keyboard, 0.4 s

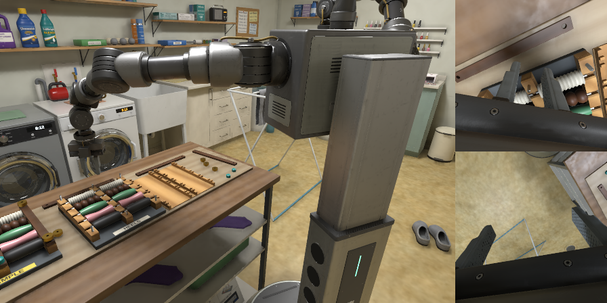R 379 129 1166, 0 100 0, -93 0 -36, 110. L -499 486 918, 0 100 1, 98 0 18, 32. Base. Camera 582, 0 40 92, 100 -1 0

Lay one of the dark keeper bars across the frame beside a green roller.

L> f15 w22 e36
